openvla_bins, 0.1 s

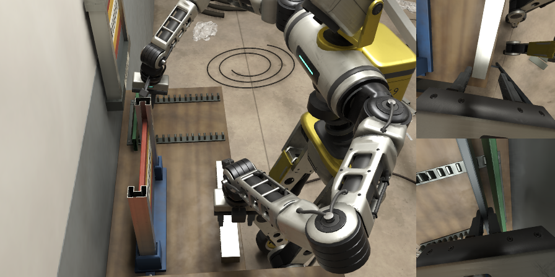R -198 -112 1461, -18 63 76, -98 -8 -16, 12. L 68 206 1102, 0 61 79, 100 -2 2, 61. Base. Camera 1790, 0 -70 -72

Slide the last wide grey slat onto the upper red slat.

139 125 116 127 131 125 0 128 128 128 128 128 128 141 128 128 128
